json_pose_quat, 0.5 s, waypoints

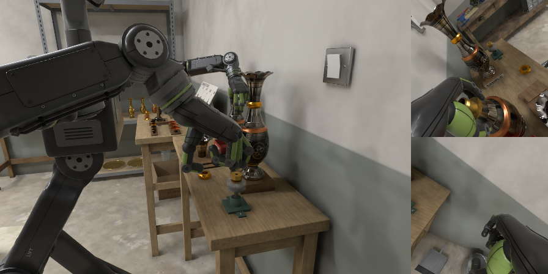R 284 -411 241, 0 0 -100, 99 -17 0, 26, tips 17 18 106, 16 76 108, 6 44 74, -10 40 66, -21 39 59. L 542 210 217, 0 -1 -100, 0 100 -1, 41, tips 15 -18 124, 24 -74 125, 6 -75 125, -10 -43 56, -22 -41 51. Base. Camera 178 -793 429, 22 93 -30, 97 -23 -2
{"right": {"position": [0.284, -0.411, 0.241], "rotation": [0.000, -0.763, -0.646, -0.003], "gripper": 0.026, "thumb": [0.017, 0.018, 0.106], "index": [0.016, 0.076, 0.108], "middle": [0.006, 0.044, 0.074], "ring": [-0.010, 0.040, 0.066], "little": [-0.021, 0.039, 0.059]}, "left": {"position": [0.542, 0.210, 0.217], "rotation": [0.001, 0.000, 1.000, -0.003], "gripper": 0.041, "thumb": [0.015, -0.018, 0.124], "index": [0.024, -0.074, 0.125], "middle": [0.006, -0.075, 0.125], "ring": [-0.010, -0.043, 0.056], "little": [-0.022, -0.041, 0.051]}, "base": [0.000, 0.000, 0.000]}

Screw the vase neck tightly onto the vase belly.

{"right": {"position": [0.286, -0.411, 0.240], "rotation": [0.000, -0.763, -0.646, -0.002], "thumb": [0.016, 0.018, 0.106], "ring": [-0.010, 0.041, 0.066]}, "left": {"position": [0.544, 0.212, 0.217], "rotation": [-0.001, 0.002, 1.000, -0.002], "gripper": 0.028, "thumb": [0.015, -0.017, 0.124], "index": [0.024, -0.075, 0.125], "middle": [0.006, -0.076, 0.125], "little": [-0.021, -0.041, 0.051]}, "base": [0.000, 0.000, -0.001]}
